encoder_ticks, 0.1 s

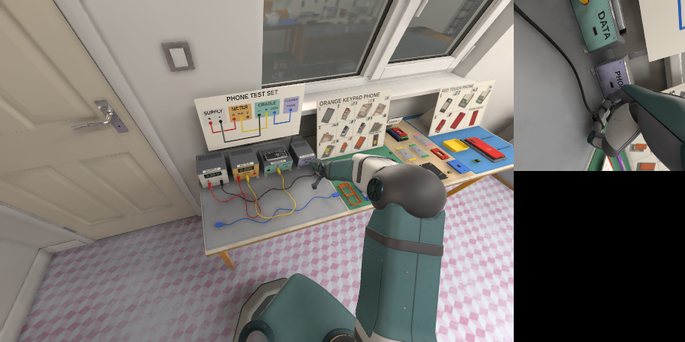R joints -37 45 96 -7 -40, 589 390 1, 43 -16 -89, 37 93 1, 1, tips 18 33 106, 21 55 108, 7 44 71. Torso joints 473. Base. Head 46 52. Camera -8 227 696, 43 44 -79, 72 -70 0
1623,2563,3145,1970,1594,1,18,33,106,21,55,108,7,44,71,473,0,0,2048,2571,2641

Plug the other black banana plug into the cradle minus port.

1623,2536,3157,1984,1593,0,18,39,102,21,46,102,7,44,69,473,0,0,2048,2571,2640
